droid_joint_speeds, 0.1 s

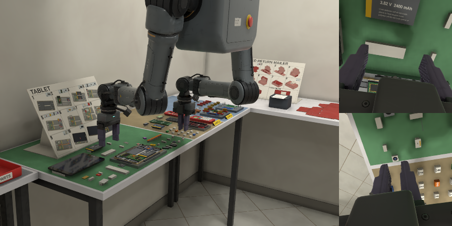R joints -18 -9 26 111 -32 -91 -87, 291 -328 55, 0 0 -100, 100 3 0, 18. L joints 12 -9 -32 74 31 -89 4, 449 23 52, -1 0 -100, 3 -100 0, 79. Torso joints 638. Base. Camera -557 1192 583, 50 -83 -26, -85 -53 3

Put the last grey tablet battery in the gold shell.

[-0.10, -0.03, 0.03, 0.05, -0.02, 0.02, -0.02, 0.81, -0.68, 0.30, -0.63, 0.89, 0.29, -0.21, 0.15, 0.16, -0.001, 0.000, 0.000, 0.00]
